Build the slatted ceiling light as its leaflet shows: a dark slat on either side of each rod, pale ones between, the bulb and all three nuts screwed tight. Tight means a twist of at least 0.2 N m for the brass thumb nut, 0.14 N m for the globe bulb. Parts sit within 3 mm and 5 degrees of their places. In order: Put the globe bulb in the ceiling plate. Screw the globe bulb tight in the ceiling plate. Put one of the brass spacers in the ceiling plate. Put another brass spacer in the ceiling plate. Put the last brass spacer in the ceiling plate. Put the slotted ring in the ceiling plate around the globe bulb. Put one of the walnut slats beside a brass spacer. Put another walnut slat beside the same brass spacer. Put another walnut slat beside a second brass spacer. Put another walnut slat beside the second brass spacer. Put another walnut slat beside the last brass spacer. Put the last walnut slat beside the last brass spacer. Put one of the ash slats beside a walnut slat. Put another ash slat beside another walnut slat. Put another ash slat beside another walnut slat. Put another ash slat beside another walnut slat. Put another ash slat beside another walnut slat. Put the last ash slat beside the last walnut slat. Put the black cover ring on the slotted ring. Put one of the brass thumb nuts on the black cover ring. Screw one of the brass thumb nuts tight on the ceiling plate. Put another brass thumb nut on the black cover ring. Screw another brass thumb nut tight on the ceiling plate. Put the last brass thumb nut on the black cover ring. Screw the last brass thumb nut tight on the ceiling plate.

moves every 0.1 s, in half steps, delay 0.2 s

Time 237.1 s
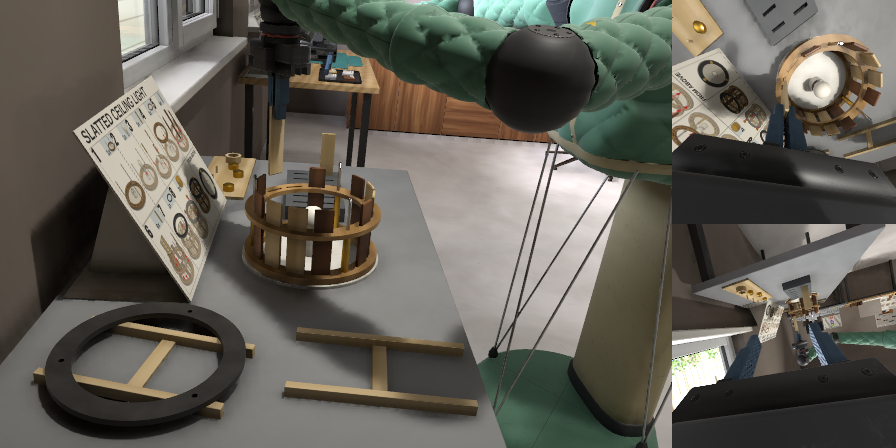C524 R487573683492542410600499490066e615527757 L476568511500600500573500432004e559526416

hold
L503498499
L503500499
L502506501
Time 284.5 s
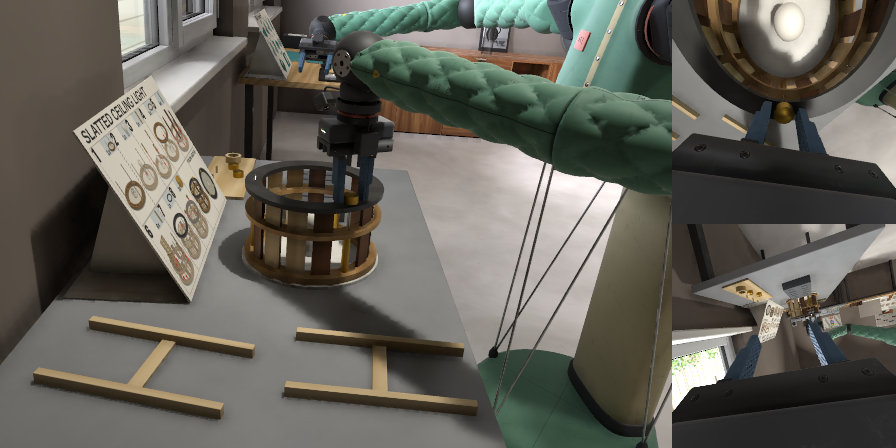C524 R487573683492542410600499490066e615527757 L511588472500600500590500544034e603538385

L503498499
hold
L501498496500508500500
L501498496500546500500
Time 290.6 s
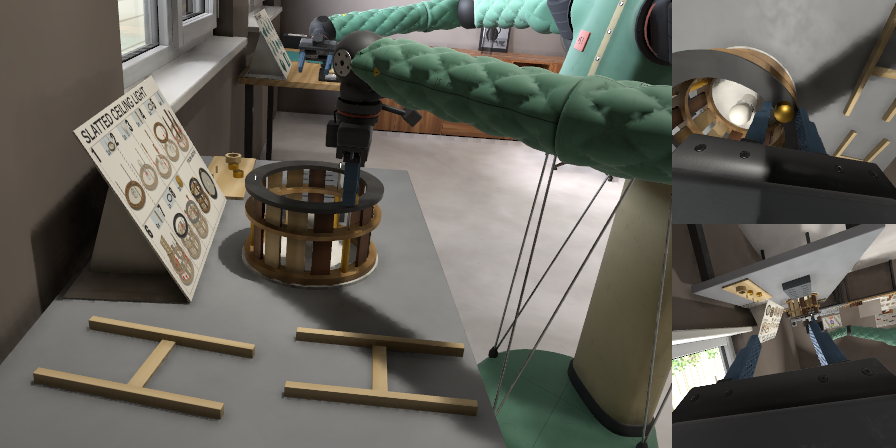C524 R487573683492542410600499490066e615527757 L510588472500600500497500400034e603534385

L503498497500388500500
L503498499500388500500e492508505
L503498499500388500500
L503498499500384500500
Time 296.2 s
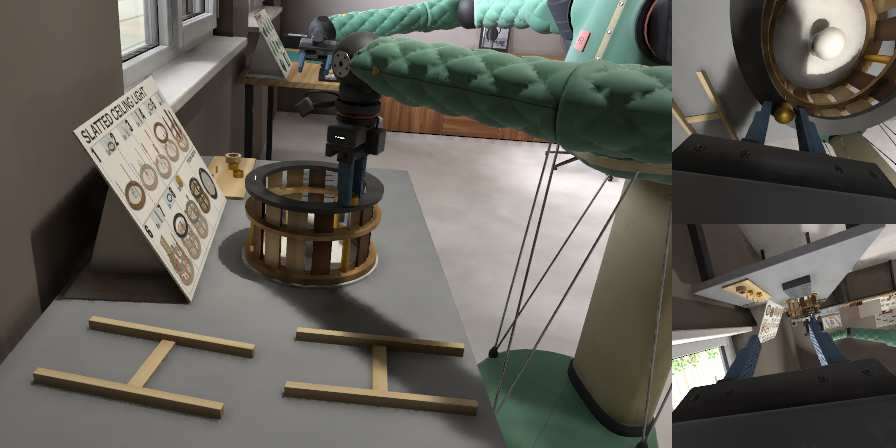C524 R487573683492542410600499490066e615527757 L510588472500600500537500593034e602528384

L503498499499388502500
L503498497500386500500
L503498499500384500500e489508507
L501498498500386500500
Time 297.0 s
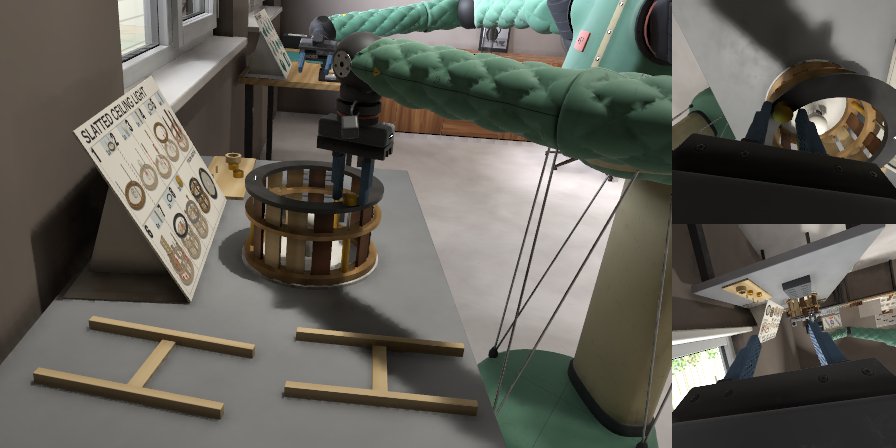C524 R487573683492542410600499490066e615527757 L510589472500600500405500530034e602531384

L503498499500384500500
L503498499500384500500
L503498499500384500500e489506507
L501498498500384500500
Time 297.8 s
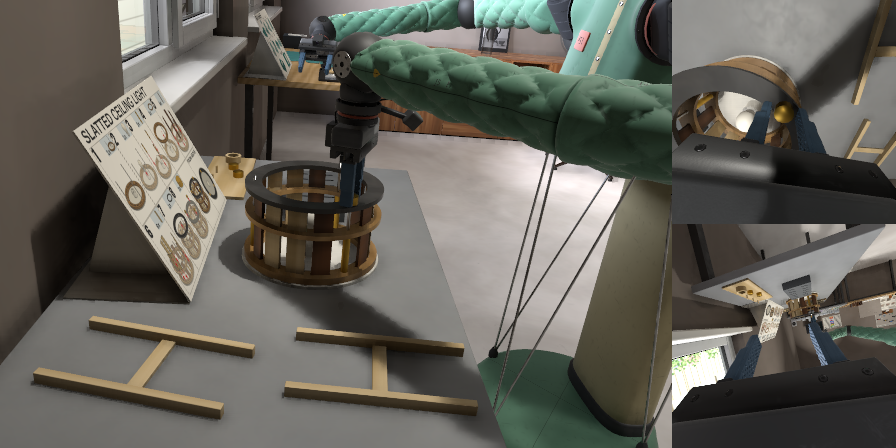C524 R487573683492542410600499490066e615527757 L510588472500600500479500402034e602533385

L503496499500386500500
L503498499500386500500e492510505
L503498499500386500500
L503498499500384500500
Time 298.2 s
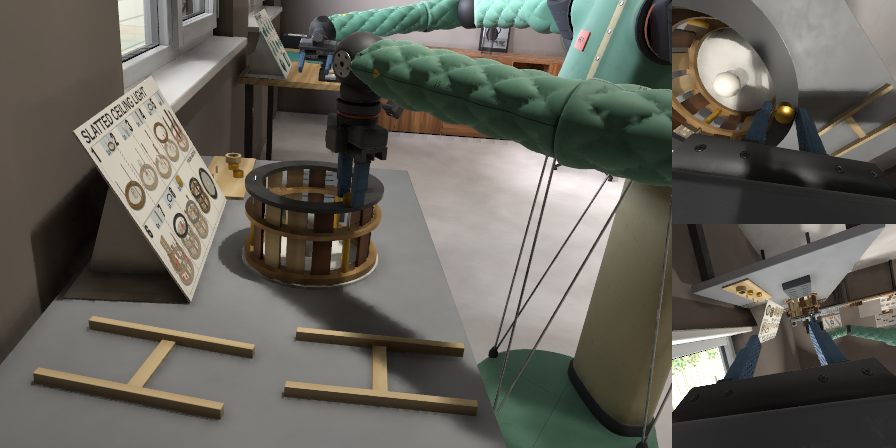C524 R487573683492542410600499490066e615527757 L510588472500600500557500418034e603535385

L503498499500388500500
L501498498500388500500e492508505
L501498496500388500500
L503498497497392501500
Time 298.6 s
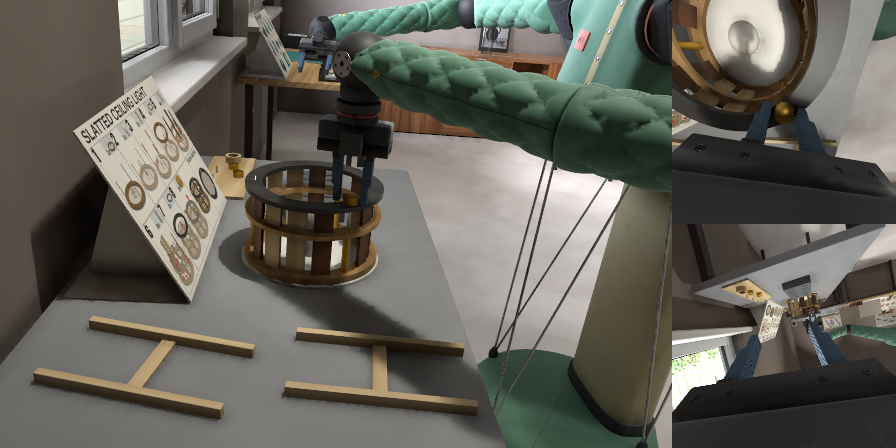C524 R487573683492542410600499490066e615527757 L510588472500600500599500487034e603536385

L503498499498430499500
L503498499500474500500
hold
L503498499500500500466
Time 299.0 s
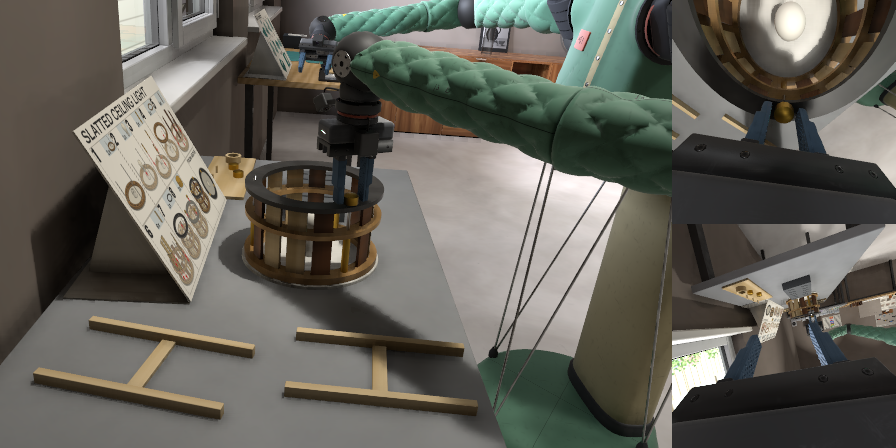C524 R487573683492542410600499490066e615527757 L510588472501600500589500546034e603537386

hold
hold
hold
hold
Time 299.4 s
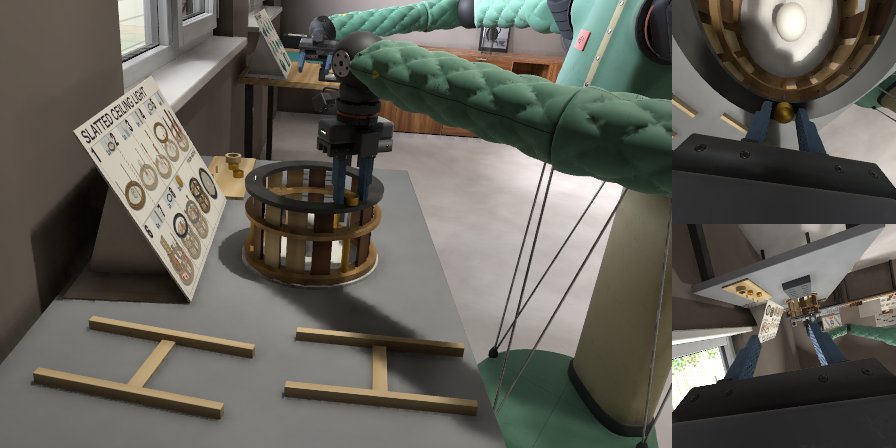C524 R487573683492542410600499490066e615527757 L510588472501600500589500546026e602538386

hold
L501498496501508503500
L501498496502546501500e493496502
L501498496500588500500
L501498496500612500500
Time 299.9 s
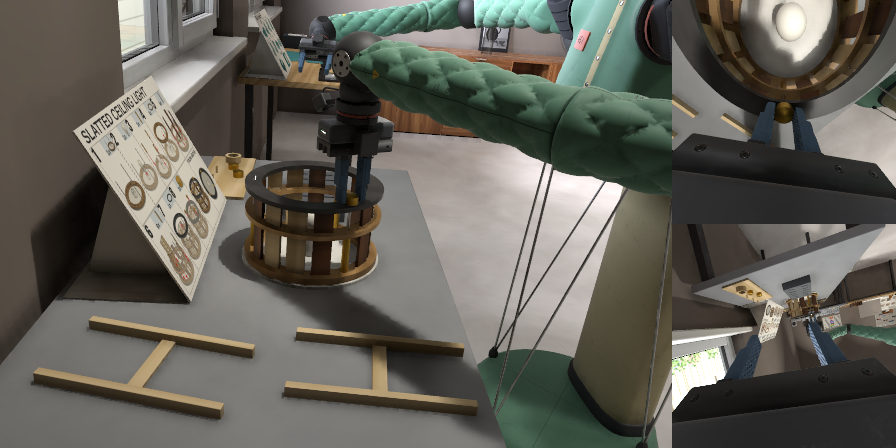C524 R487573683492542410600499490066e615527757 L510588472500600500589500545025e603538386

L501498498500616500500e490494503
L501498496500616500500
L501498496500618500500
L501498498500616500500
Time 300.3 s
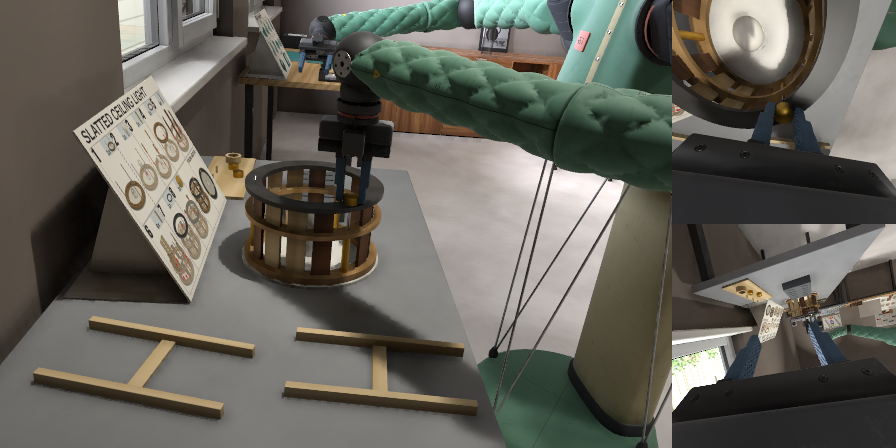C524 R487573683492542410600499490066e615527757 L511588472500600500597500476025e603536385

L501498498500614500500e490494503
L499498497502616501500
L499498497502618501500
L499498497502618501500e490494503
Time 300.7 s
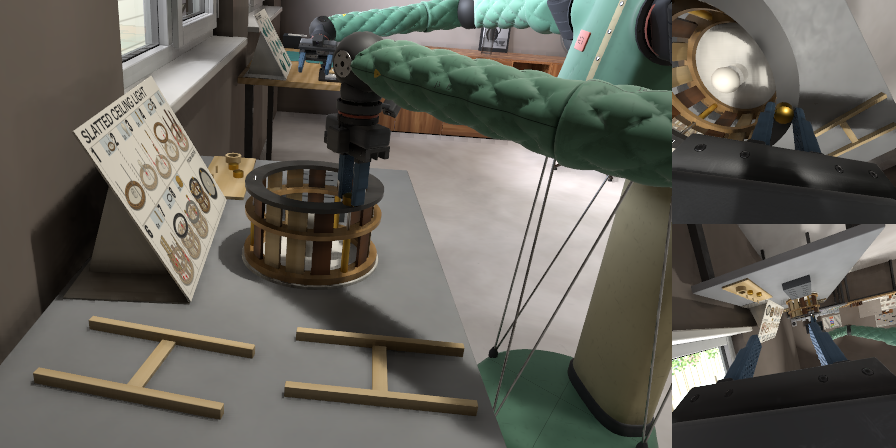C524 R487573683492542410600499490066e614527757 L511588472500600500548500412025e603535385

L501498498499618502500
L501498498499620502500
L500498500500616500500
L500498500500616500500e490494503
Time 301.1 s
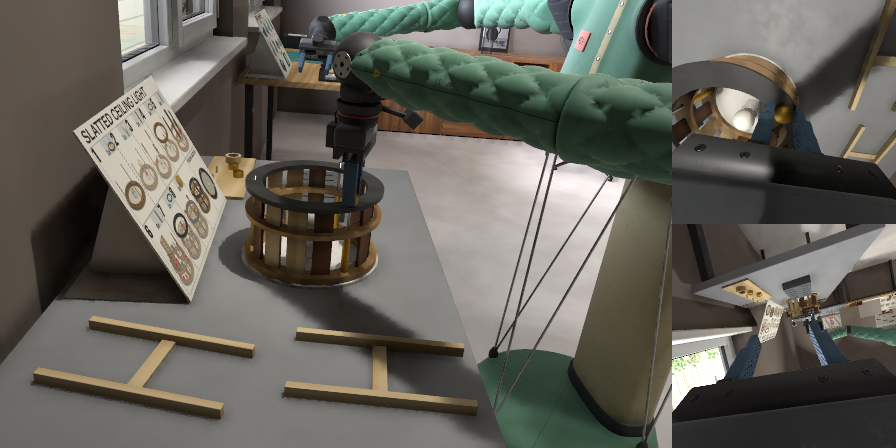C524 R487573683492542410600499490066e614527757 L511589472500600500466500406025e602533385

L500498500502616501500
L501498498502616501500
L501498498500618500500
L501498498500616500500e490496503
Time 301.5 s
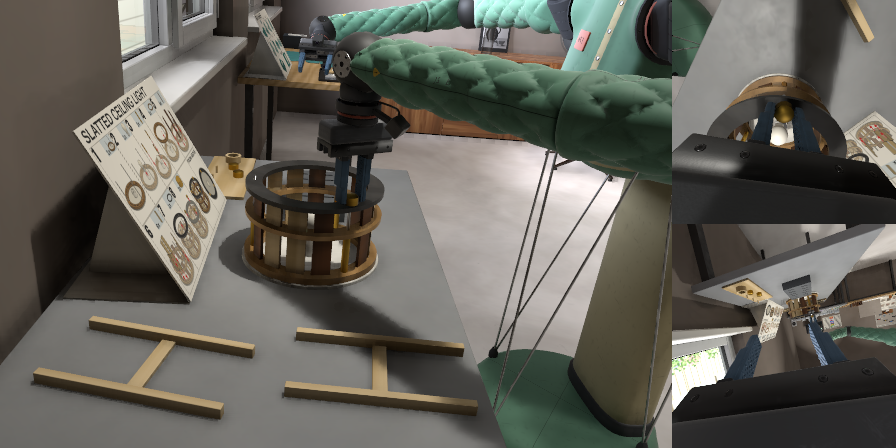C524 R487573683492542410600499490066e615527757 L510589472500600500408500461025e602531385

L501498498502618501500
L501498498502616501500
L501498498502616501500e490492503
L501498498500618500500
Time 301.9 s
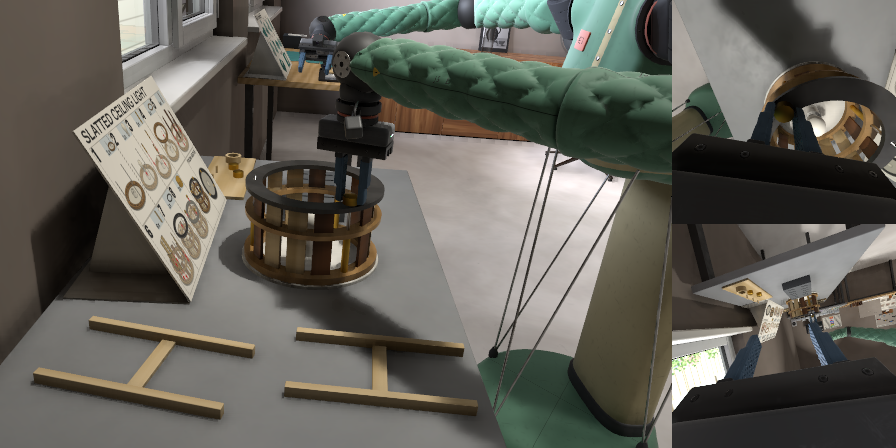C524 R487573683492542410600499490066e614527757 L511589472501600500410500543026e602530385

L501498498500608500500
L501496498500570500500
L503496499501528503500
hold
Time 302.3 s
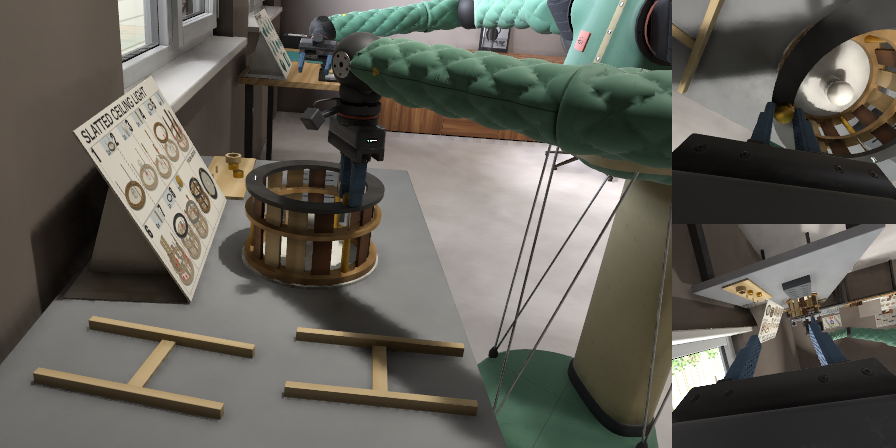C524 R487573683492542410600499490066e614527757 L510589472501600500470500595026e602529385

hold
L503498499501522498500
L503498499501544498500
L503498499500554500500
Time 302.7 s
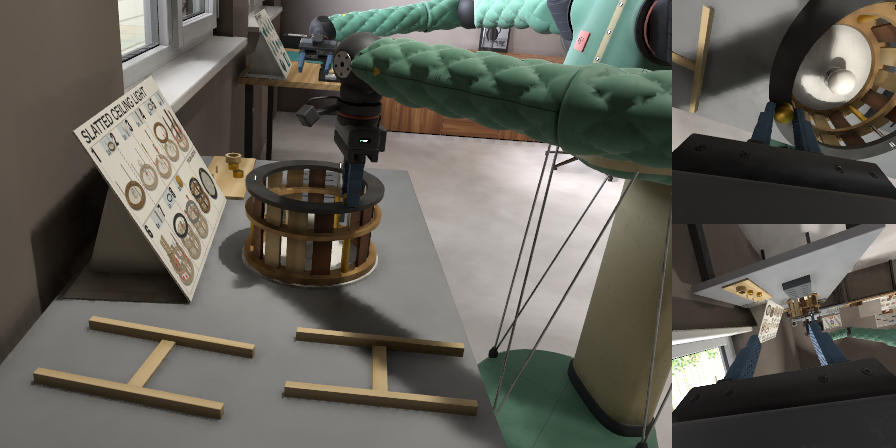C524 R487573683492542410600499490066e615527757 L510589472500600500481500598025e602529384

L503498499500554500500
L503498499500554500500e490498505
L501498498502556501500
L501498498502556501500
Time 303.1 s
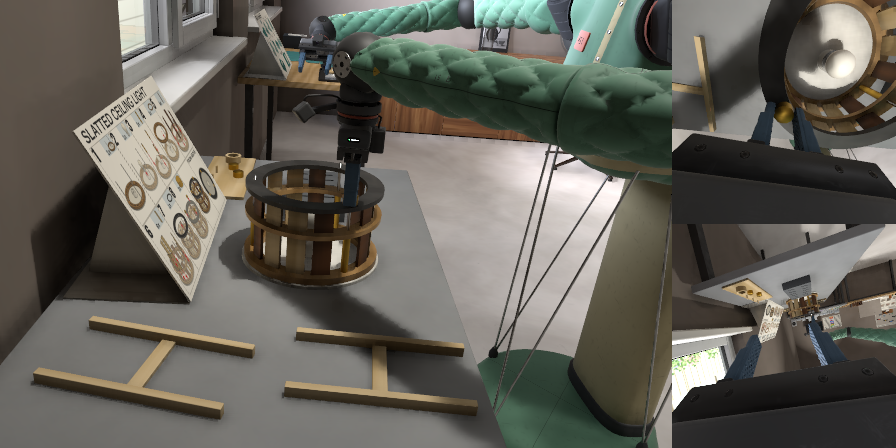C524 R487573683492542410600499490066e615527757 L511589472500600500515500599025e602529384

L503498499500552500500
L503496499500534500500
hold
hold
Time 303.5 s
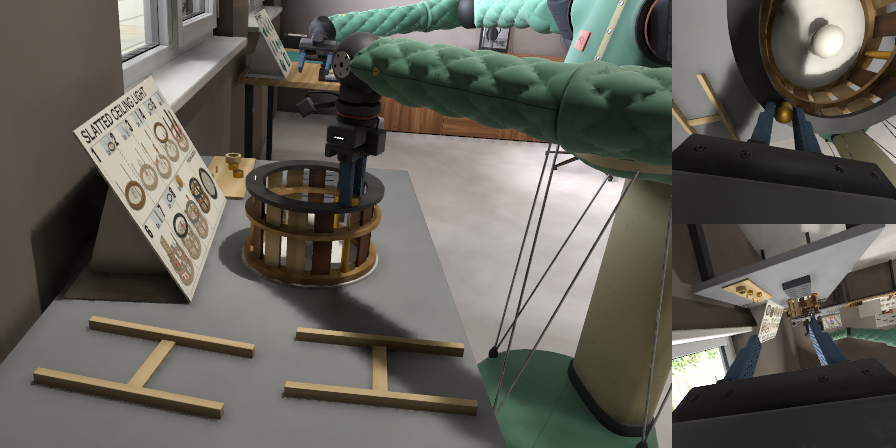C524 R487573683492542410600499490066e615527757 L510589472500600500551500586026e602528384

hold
L503498499500502500511
hold
hold
hold
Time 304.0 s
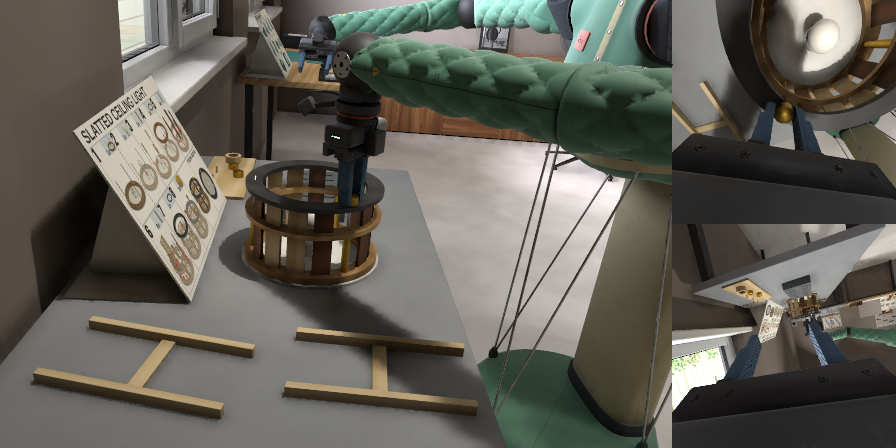C524 R487573683492542410600499490066e615527757 L510589472500600500556500583025e602528384

L501486498
L501468498
L499446502500496500500e483482506
L496428511500490500500e478478507
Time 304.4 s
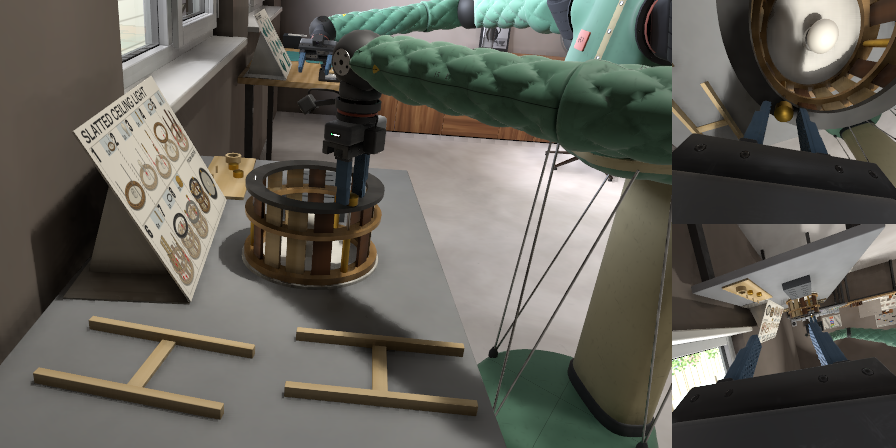C524 R487573683492542410600499490066e615527757 L510587472500600500557500582036e602528384

L485426531499478502500e456482520
L471442556500460500500e432492535
L459470577500444500500e411506551
L453494589500436500500e403514561
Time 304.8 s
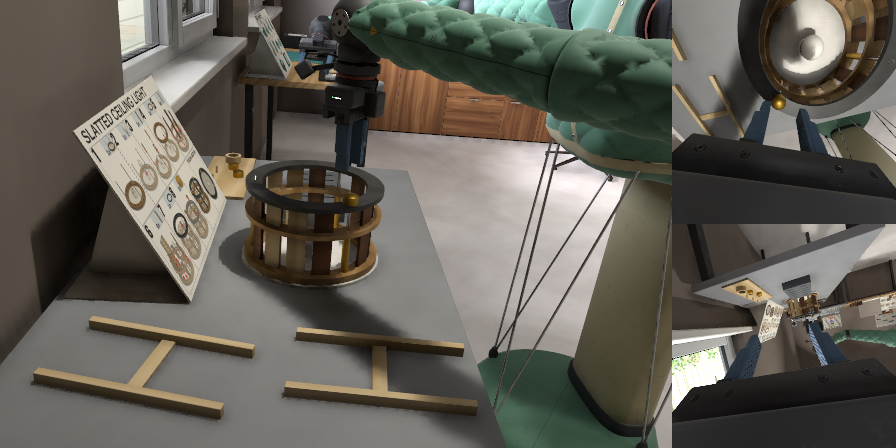C524 R487573683491542410600499490066e615527757 L508573476500600500547500588036e598524386

L451510593500434500500e403516567
L450518597500430500500e403520573
L450520597499430502500e409524575
L451520593499432502500e414526579
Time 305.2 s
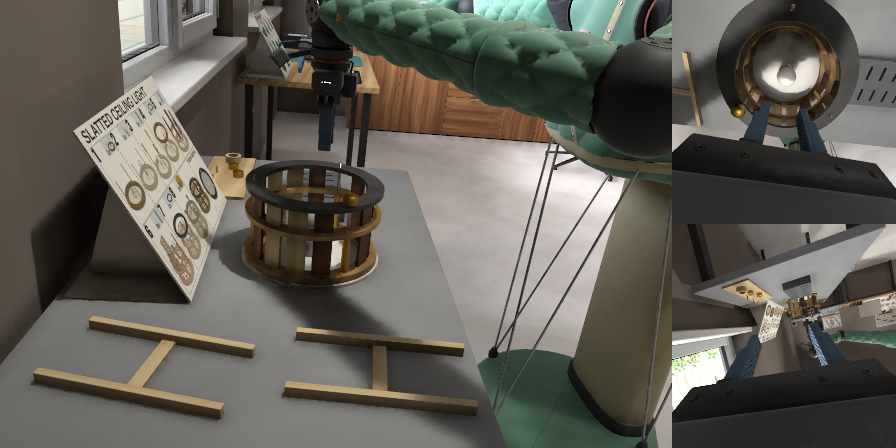C524 R487574683492542410600499490066e614527757 L498573495501600500502500600036e581525396

L451520593499432502500e420524579
L450520595501432503500e422526584
L451520595501430503500e425524590
L451522595500430500500e427524595
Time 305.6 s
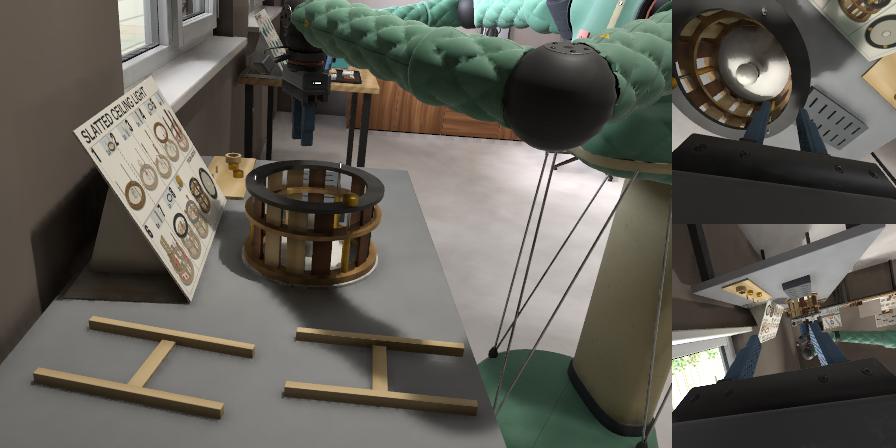C524 R487573683492542410600499490066e615527757 L487578515501600500454501589036e564529412

L451520593500432500500
L451522595499432502500
L450520590499432502500
L451520595499430502500
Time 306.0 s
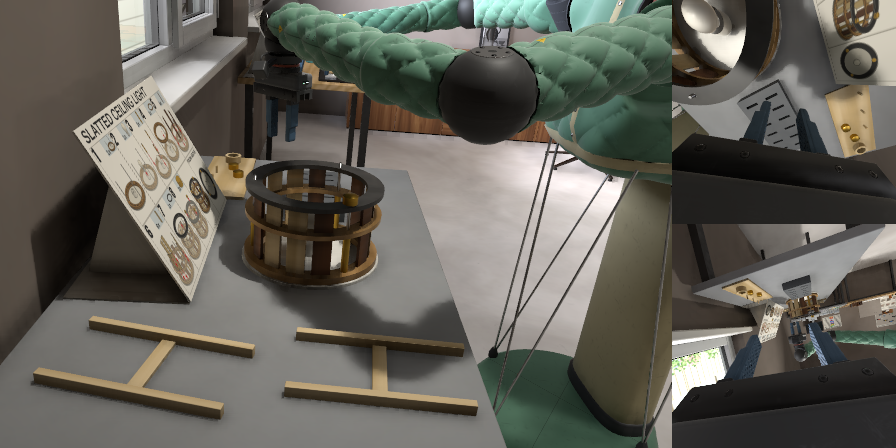C524 R487574683492542410600499490066e615527757 L476583536501600500417501556036e549533430

L451520595501430503500e447520611
L451518593501434503500
L451520595499432502500
L451522593499432502500
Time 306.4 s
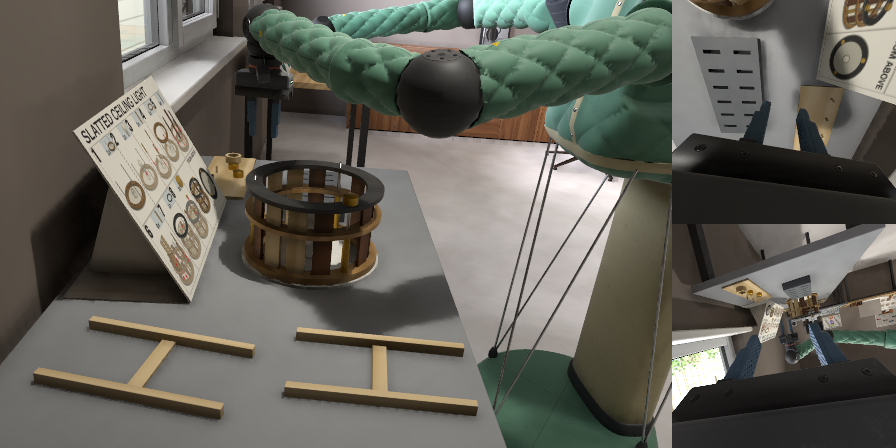C524 R487574683492542410600499490066e615527757 L465588556501600500400501509036e539538449

L451530593501432503500
L454538585501436503500e473522620
L460554575499444502500
L469568557499458502500
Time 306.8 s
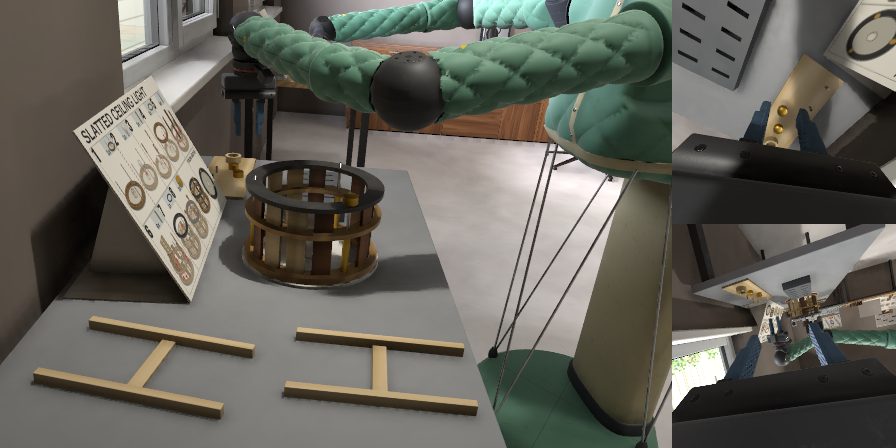C524 R487574683492542410600499490066e615527757 L454594575501600500408501461036e531542471

L481572534501472503500
L493556514
L500536500501496503500
L503514499
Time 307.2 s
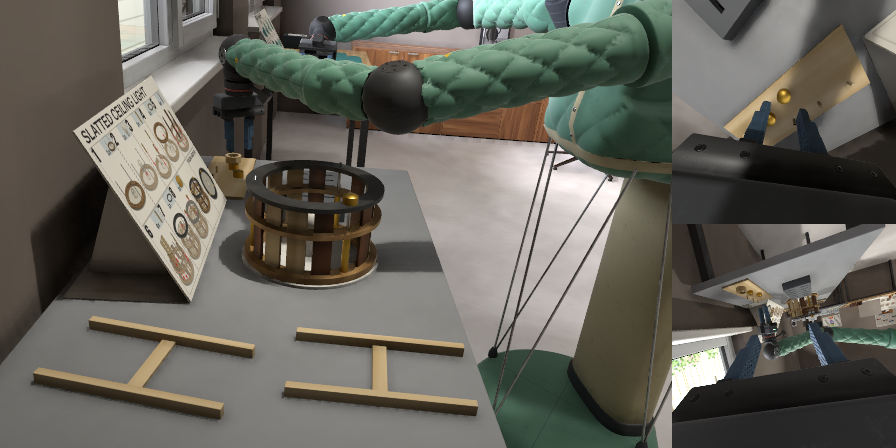C524 R487574683492542410600499490066e615527757 L448608586500600500422500437036e530548488

hold
hold
hold
L501510496
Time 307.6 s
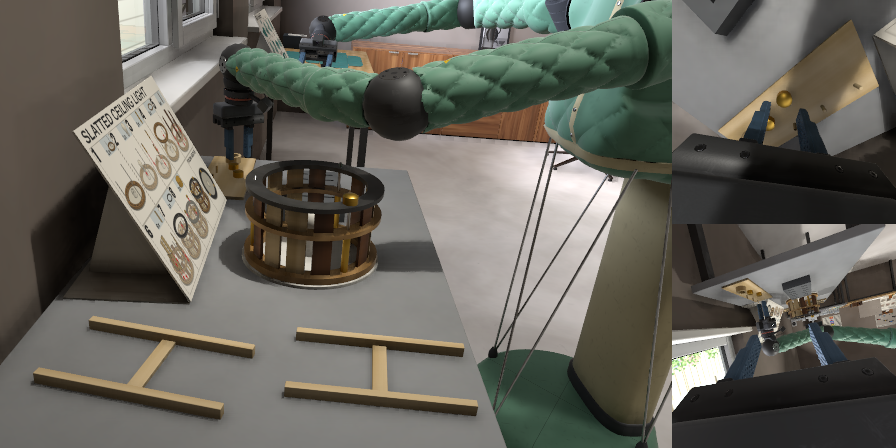C524 R487573683492542410600499490066e615527757 L448611587500600500422500437036e530551489

L503526497
L503538497
L503538499e500516528
L503534499
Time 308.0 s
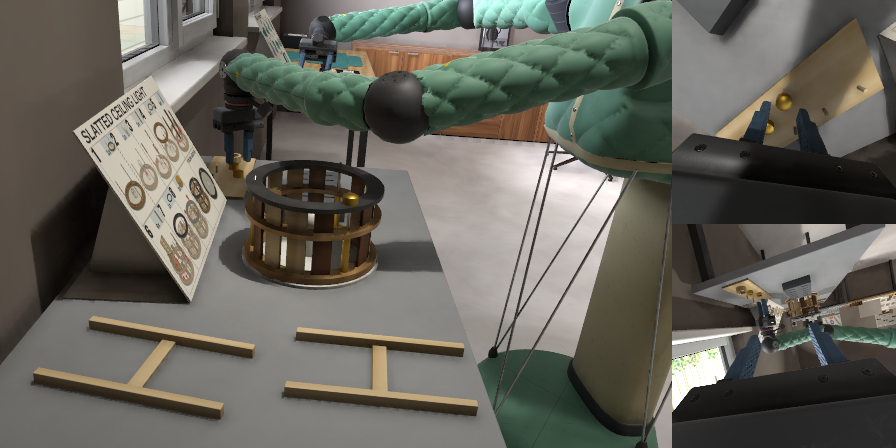C524 R487573683492542410600499490066e615527757 L448615587500600500422500437036e531552490

L503524499
L503512497
hold
hold
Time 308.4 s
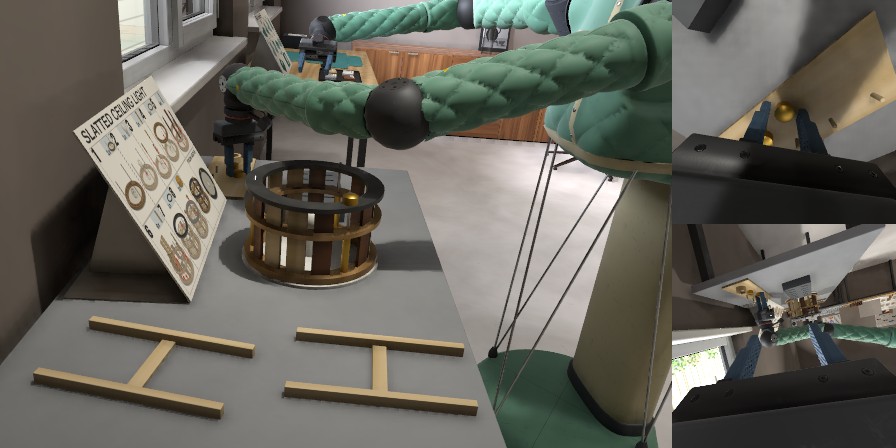C524 R487573683492542410600499490066e615527757 L448623587500600500422500437036e531555491

L503498499500500500464
hold
hold
hold
hold
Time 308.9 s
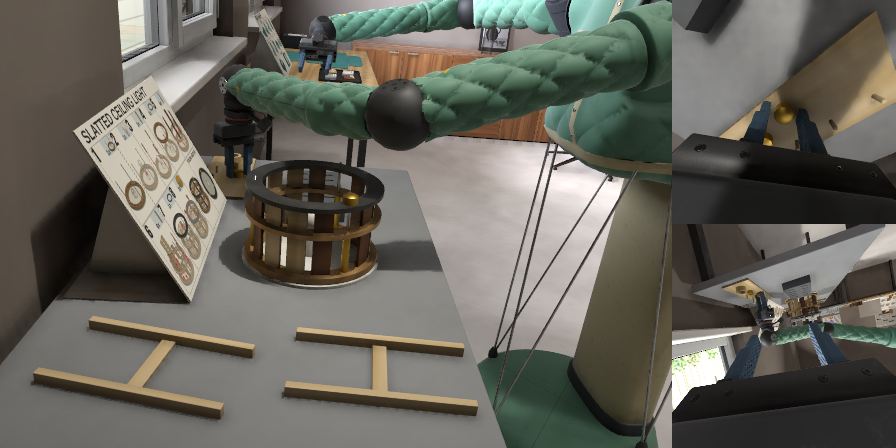C524 R487573683492542410600499490066e615527757 L448623587500600500422500437026e531555491

hold
L503476499
L501452496500498500500
L504428482500486500500
L510416465500472500500
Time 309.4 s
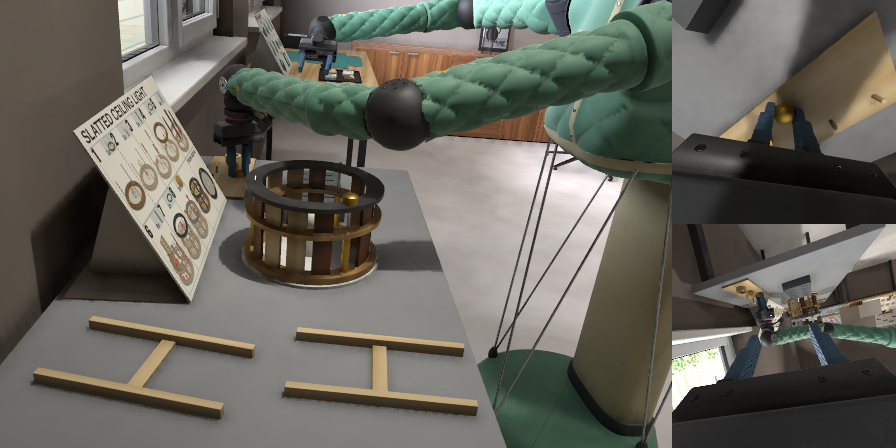C524 R487573683492542410600499490066e615527757 L448622587500600500422500437025e531555490

L514422443500452500500e501476458
L519436426501436498500e507486445
L519448418501430498500e513496441
L522458416500428500500e518506440
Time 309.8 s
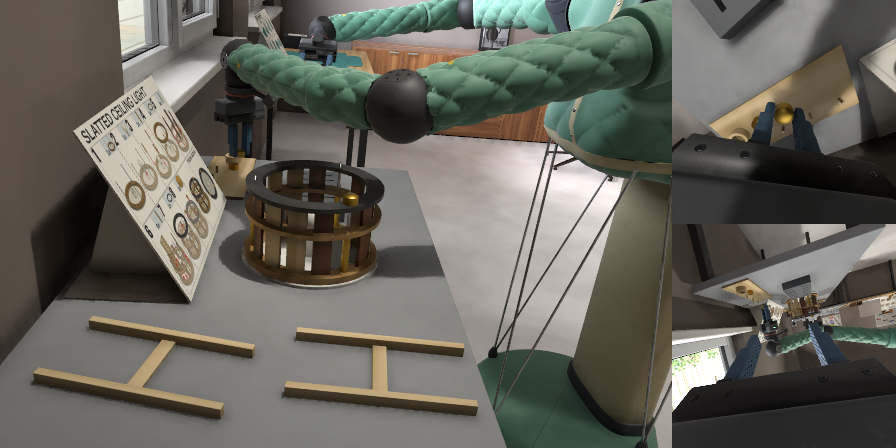C524 R487573683492542410600499490066e615527757 L450607580499600500436499423025e531550482

L521460414500426500500e517504440
L520462416500426500500
L519462418501428498500
L521462418501428498500
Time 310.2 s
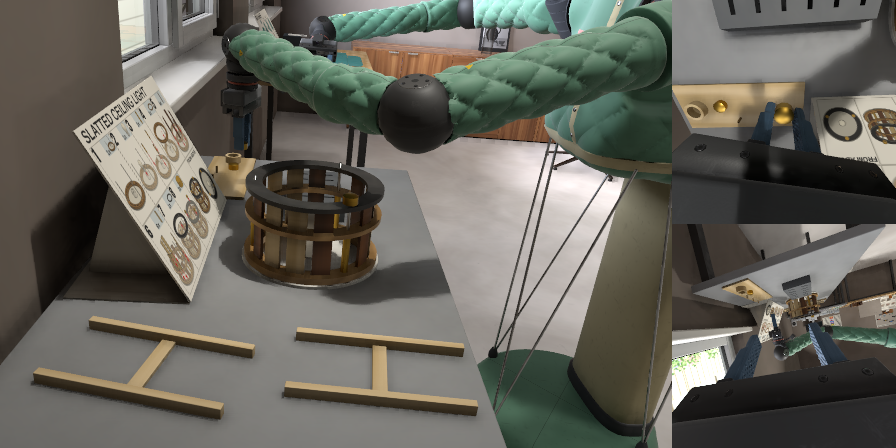C524 R487573683492542410600499490066e615527757 L453597563499600500484500401025e535549465

L520462416498428499500
L520462416498428499500e522496451
L521460414500426500500
L521460412500426500500
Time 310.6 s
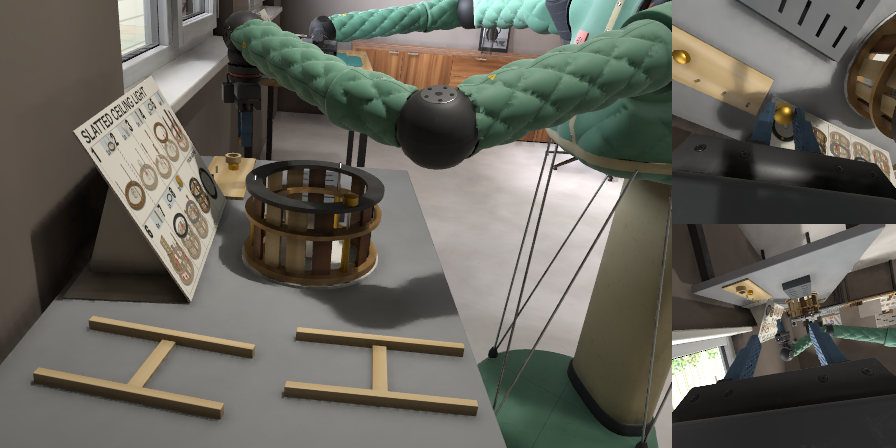C524 R487573683491542410600499490066e615527757 L457590546500600500535500407025e541550451

L523462415500426500500
L519462418500428500500e525494456
L519462418500428500500e524466447
L520462416500428500500e526464448
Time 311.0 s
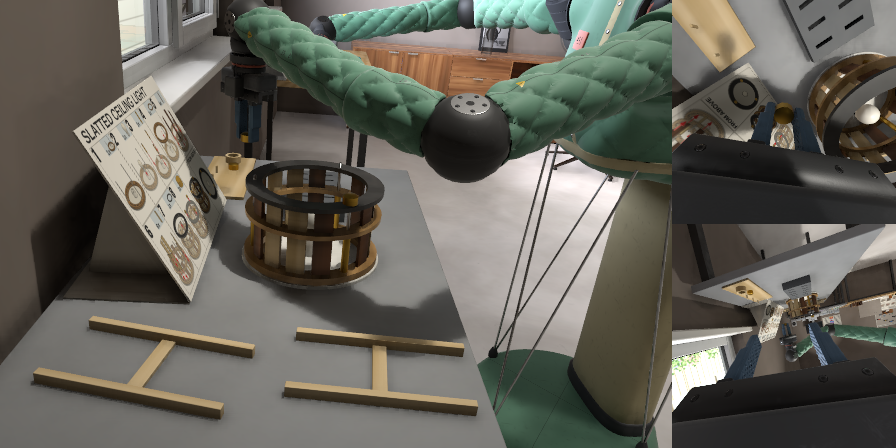C524 R487573683492542410600499490066e615527757 L461582528500600500579500438025e548550438

L522462416501428498500e530482453
L522468416501428498500e529496462
L521480414500426500500e534502459
L519494420500430500500
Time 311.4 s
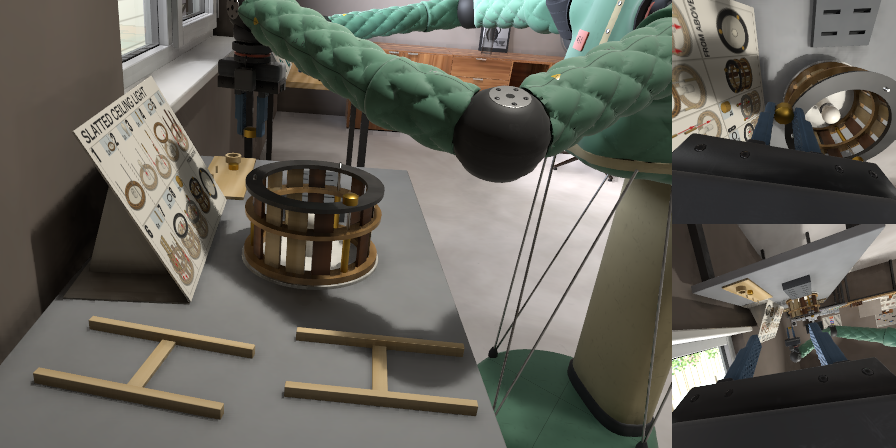C524 R487573683491542410600499490066e615527757 L465575511500600500599500486025e555544425

L516520431498442499500
L513542454498460499500
L508552473500476500500
L504542489
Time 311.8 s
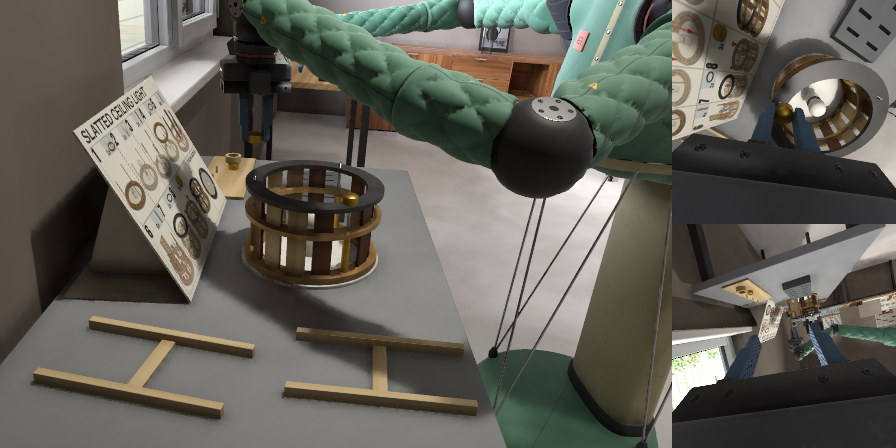C524 R487573683491542410600499490066e615527757 L469574494500600500594500534025e564545415

L504524495
hold
L503498499
hold
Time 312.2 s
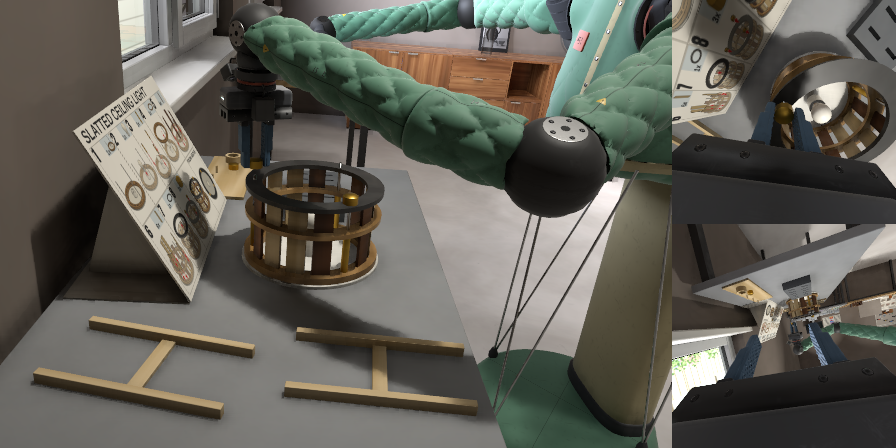C524 R487574683492542410600499490066e615527757 L469583491500600500590500544025e567550414

hold
hold
L503506499
L502512501
L502514501
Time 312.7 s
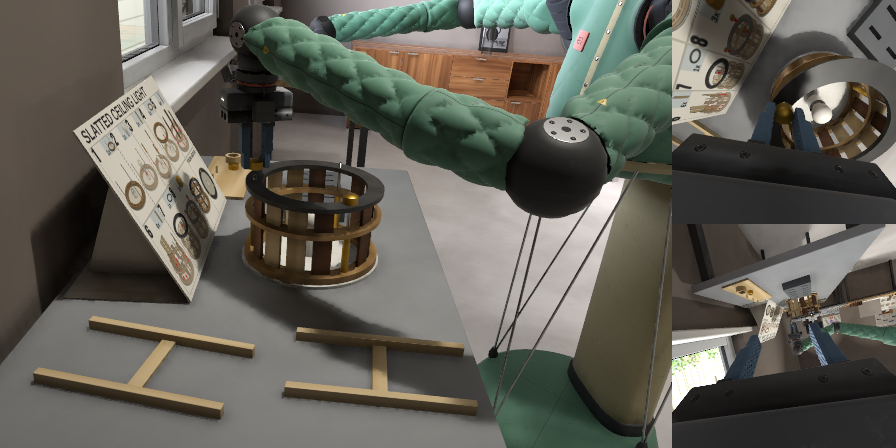C524 R487573683492542410600499490066e615527757 L469584491500600500590500544025e568550413

L503510499
L503510499
L501508498500506500500
L501504498500544500500e489490507
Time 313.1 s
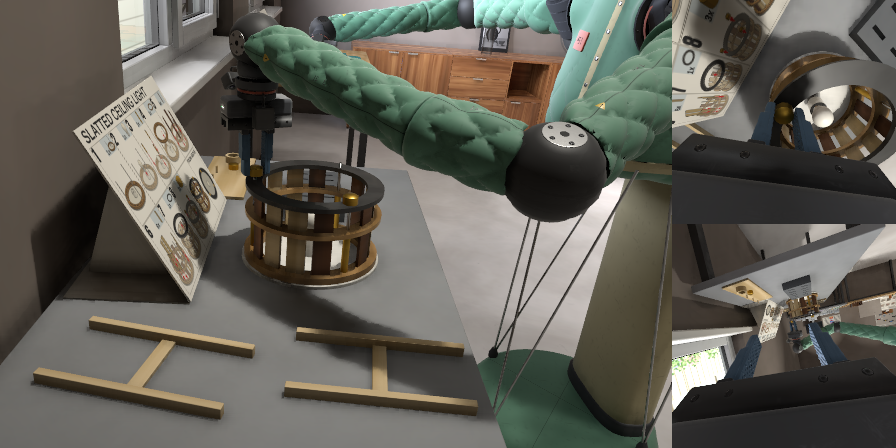C524 R487573683492542410600499490066e615527757 L469587491500600500590500544025e568551414

L503498499500586500500
L503498499500608500500
L503498499500614500500e490484503
L503498499502610501500
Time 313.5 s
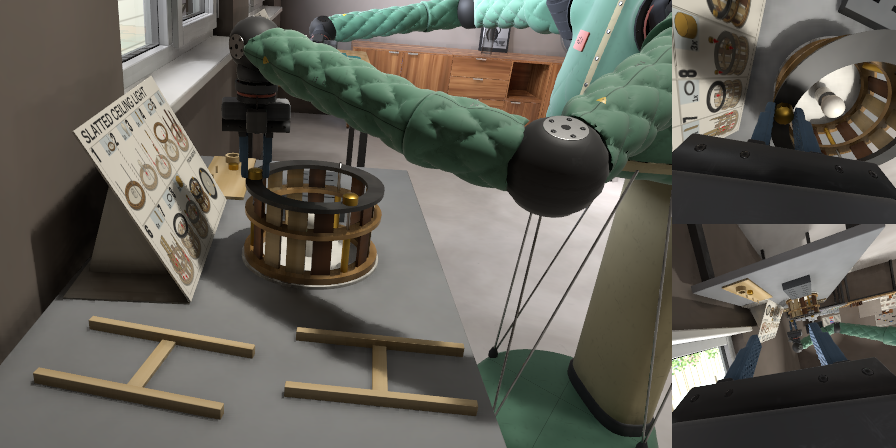C524 R487573683492542410600499490066e615527757 L469588491500600500600500505025e568550413

L501498498502612501500
L501498498500614500500e490484505
L501498498500612500500
L501498498502612501500
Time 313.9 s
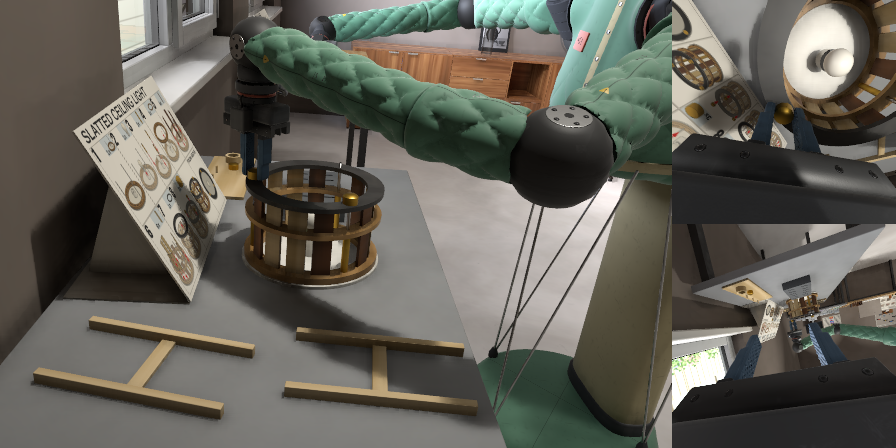C524 R487573683492542410600499490066e615527757 L469588491500600500572500431025e568546412

L501498498500612500500e489486507
L501498498500614500500
L501498498502614501500
L500498500502614501500
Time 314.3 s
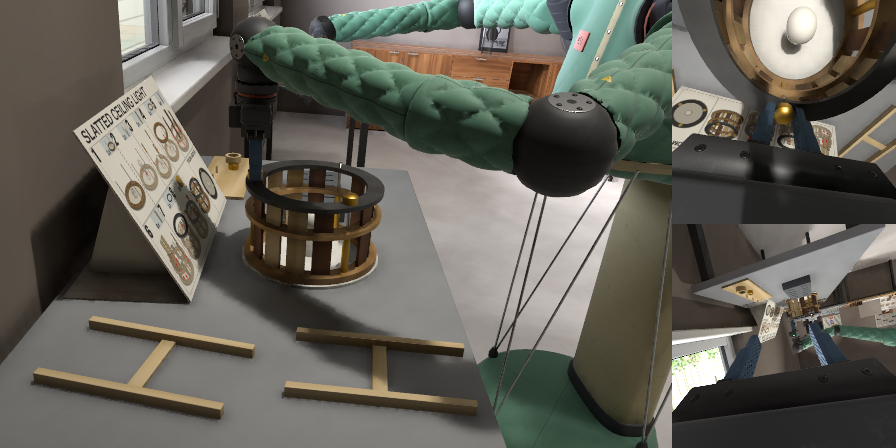C524 R487573683492542410600499490066e615527757 L470588491500600500500500400025e567542411

L500498500502614501500e489488507
L500498500502612501500
L500498500500610500500
L502496501500614500500e491492507
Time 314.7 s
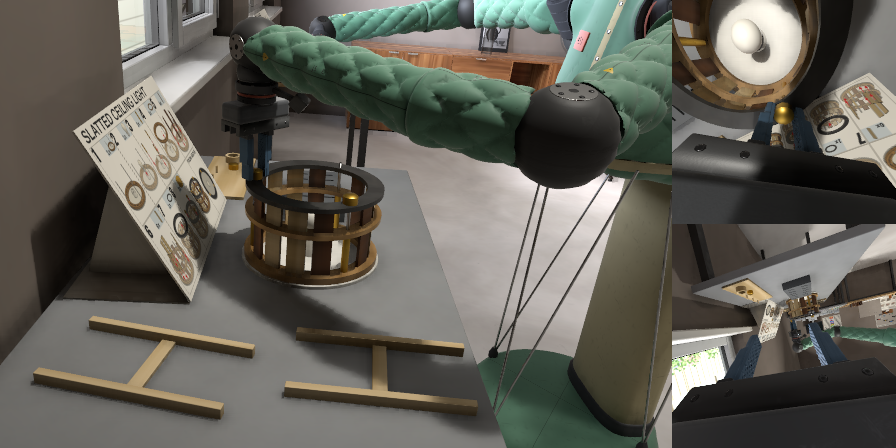C524 R487573683492542410600499490066e615527757 L469588491500600500427500431025e567540410

L502496501502612501500
L502496501502612501500e492488505
L502496501502614501500
L502496501502614501500
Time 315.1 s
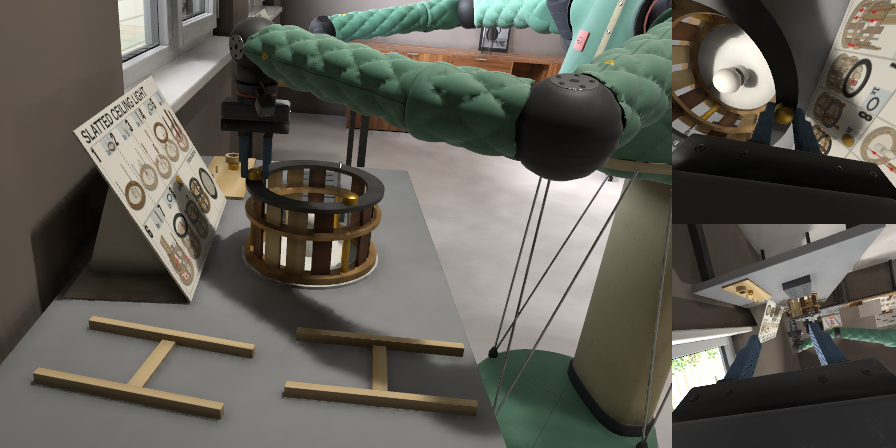C524 R487573683492542410600499490066e615527757 L469588491500600500400500505025e567537410

L502496501502610501500
L502496501500610500500e488488509
L502496501500614500500
L502496501502612501500
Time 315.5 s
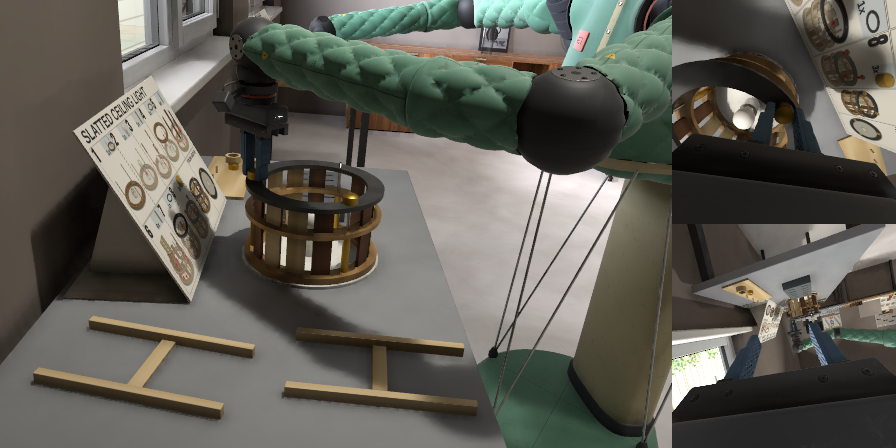C524 R487573683492542410600499490066e615527757 L469588491500600500435500576025e567535410

L503496499503612499500
L503496499501612498500e488492510
L503496499500604500500
L503496499502568501500
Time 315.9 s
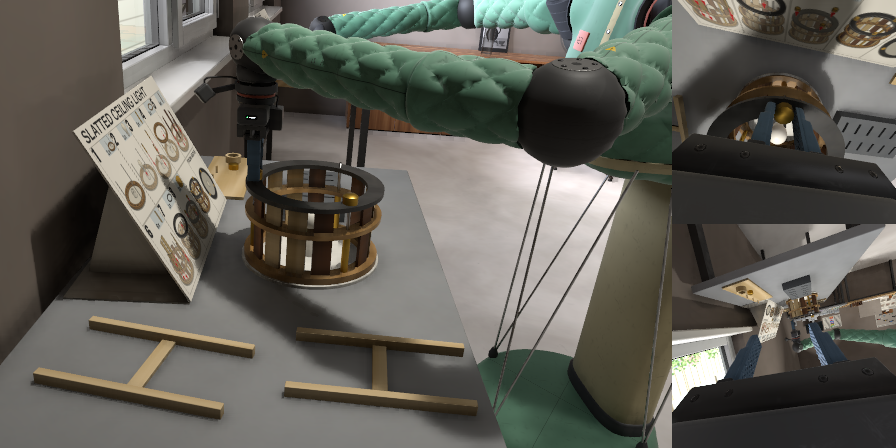C524 R487573683492542410600499490066e615527757 L469588491500600500510500599025e566533409

L503496499502528501500
hold
hold
L503496499500500500510
